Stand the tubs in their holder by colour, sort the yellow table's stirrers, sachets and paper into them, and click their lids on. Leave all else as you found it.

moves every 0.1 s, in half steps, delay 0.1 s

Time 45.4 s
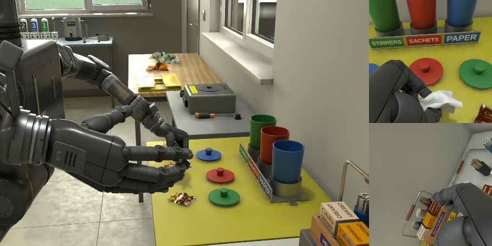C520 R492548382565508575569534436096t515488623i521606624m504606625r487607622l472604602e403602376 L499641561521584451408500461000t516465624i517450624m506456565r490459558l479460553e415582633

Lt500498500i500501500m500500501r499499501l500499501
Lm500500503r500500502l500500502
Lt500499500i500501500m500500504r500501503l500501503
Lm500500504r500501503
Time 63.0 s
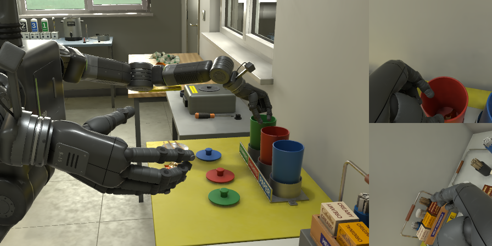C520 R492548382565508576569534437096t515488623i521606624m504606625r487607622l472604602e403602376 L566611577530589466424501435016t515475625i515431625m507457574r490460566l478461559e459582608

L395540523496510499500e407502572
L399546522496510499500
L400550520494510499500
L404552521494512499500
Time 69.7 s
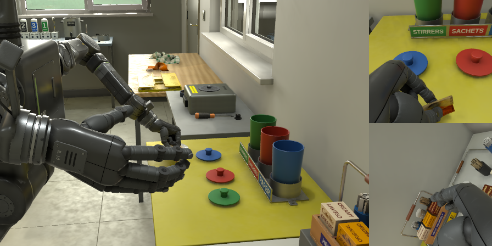C520 R492548382565508575569534436096t515488623i521606624m504606625r487607622l472604602e403602376 L493647591525584453411500454000t517465624i517451625m507456563r490458556l478458551e406563637

L502478500t499494498
Lm500500501
hold
Lr500500501
hold
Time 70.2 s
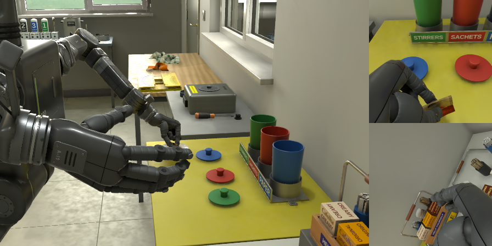C520 R492548382565508575569534436096t515488623i521606624m504606625r487607622l472604602e403602376 L493643591525584452411500454000t517465624i517451625m507456565r490458557l478459552e405558638

L506496499
L519488496
L540476494
L561462490502498500500
L579450486502494500500
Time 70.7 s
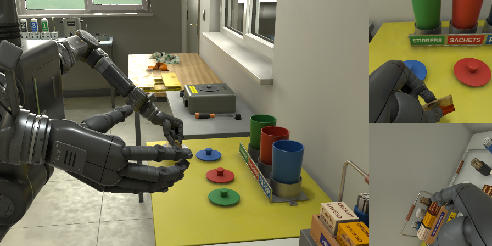C520 R492548382565508575569534436096t515488623i521606624m504606625r487607622l472604602e403602376 L497640590525584452411500454000t516465624i517451625m507456565r490458558l478459552e406560638

L588444482502492502500e541554490
L590442480502492502500
L592440481503492503500
L592442481503492503500
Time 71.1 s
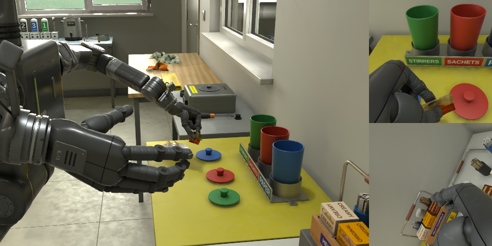C520 R492548382565508575569534436096t515488623i521606624m504606625r487607622l472604602e403602376 L516628587527585455414500449000t516465624i517451625m507456565r490458558l478459552e417574634

L592442481503492503500
L592442481504492501500
L592442483504490501500
L594442483504490501500e592512450
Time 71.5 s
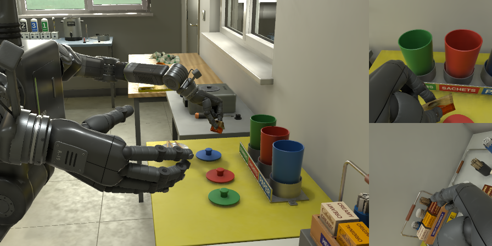C520 R492548382565508575569534436096t515488623i521606624m504606625r487607622l472604602e403602376 L533617583527587458417499445000t516465624i517451625m507456565r490458558l478459552e430581629

L594444483504490501500t499493498i500506498e594500444
L594448481504490501500t500492498i501507498m500500499r500500499l501500500e592490440
L594452481503488503500t500490498i502509497e592486432
L596464481503488503500t500487497i502511496r500499498l500500499
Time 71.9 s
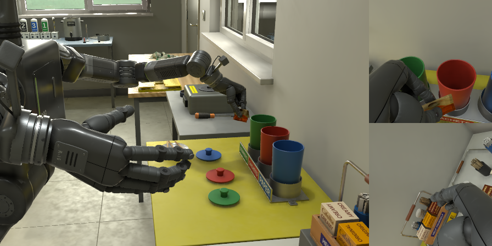C520 R492548382565508575569534436096t515488623i521606624m504606625r487607622l472604602e403602376 L552606580528588462421500439000t516465624i517451625m507456565r490458558l478459552e449582617

L600482480502492500500t500485496i502513495m500499499
L590510482t500483494i502515493
L568538490502496498500i502516493
L542556497m500500499
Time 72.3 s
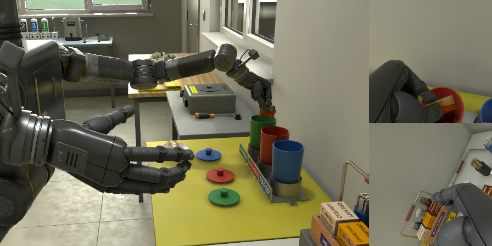C520 R492548382565508575569534436096t515488623i521606624m504606625r487607622l472604602e403602376 L572602575529589465424499435000t517464625i519451625m507455563r490457556l478459551e466579601

L522562501500498498500
L507564504
L502562502t500488496i502512495
L497556503t500492498i502509497
